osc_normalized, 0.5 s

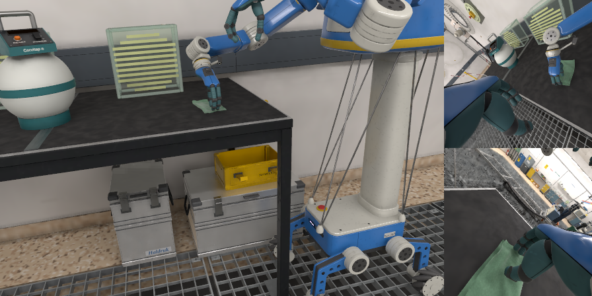R 564 -110 851, 0 0 -100, -9 100 0, 39, tips 15 20 124, 21 74 125, 4 74 125. L 501 117 1100, 0 -1 -100, -90 43 0, 48, tips 15 -15 125, 21 -78 126, 4 -78 125. Base. Camera 818 1095 1172, -21 -90 -37, -97 25 -6

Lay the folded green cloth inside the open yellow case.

[-0.002, 0.000, -0.057, 0.000, 0.000, 0.000, 0.20, 0.000, 0.000, 0.000, 0.000, 0.000, 0.000, 0.000, 0.000, 0.000, -0.002, -0.001, 0.000, 0.000, 0.000, 0.000, 0.01, 0.000, 0.000, 0.000, 0.000, 0.000, 0.000, 0.000, 0.000, 0.000, 0.000, 0.000, 0.000]
